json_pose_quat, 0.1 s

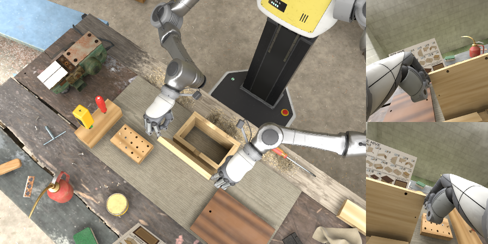R 718 -112 1008, 35 24 -91, 93 -18 31, 0, tips 23 48 87, 18 53 135, 7 47 80, -11 43 72. L 721 123 1007, 34 -31 -89, -94 -9 -33, 0, tips 22 -48 87, 18 -53 135, 6 -47 81, -11 -43 72. Base. Camera 999 182 2055, -33 -23 -92, -61 79 2
{"right": {"position": [0.718, -0.112, 1.008], "rotation": [0.025, 0.738, 0.638, 0.216], "gripper": 0.000, "thumb": [0.023, 0.048, 0.087], "index": [0.018, 0.053, 0.135], "middle": [0.007, 0.047, 0.080], "ring": [-0.011, 0.043, 0.072]}, "left": {"position": [0.721, 0.123, 1.007], "rotation": [0.008, -0.700, 0.674, -0.236], "gripper": 0.000, "thumb": [0.022, -0.048, 0.087], "index": [0.018, -0.053, 0.135], "middle": [0.006, -0.047, 0.081], "ring": [-0.011, -0.043, 0.072]}, "base": [0.000, 0.000, 0.000]}

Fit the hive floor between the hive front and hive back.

{"right": {"position": [0.690, -0.098, 1.011], "rotation": [0.018, 0.735, 0.643, 0.216], "thumb": [0.022, 0.048, 0.087], "index": [0.020, 0.043, 0.131]}, "left": {"position": [0.693, 0.119, 1.012], "rotation": [0.000, -0.694, 0.679, -0.239], "thumb": [0.023, -0.048, 0.087], "index": [0.020, -0.044, 0.132], "middle": [0.006, -0.047, 0.080]}}
